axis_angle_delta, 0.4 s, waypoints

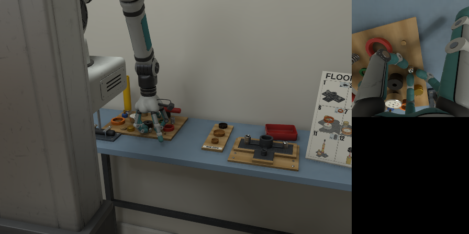R 596 2 777, 0 0 -100, -34 94 0, 26, tips 0 -21 132, 113 -37 129, 12 17 133, -12 16 133, -113 -37 129. Base. Camera -592 -443 1356, 89 26 -38, 27 -96 -2

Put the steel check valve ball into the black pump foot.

position: -0.1 0.0 -0.2; rotation: 0.08 -0.98 -0.16 0.1; gripper: 2.1; thumb: 0.0 0.3 0.0; index: 0.1 0.0 -0.1; middle: -0.2 -0.3 0.0; ring: 0.2 -0.2 0.0; little: -0.1 0.0 -0.1
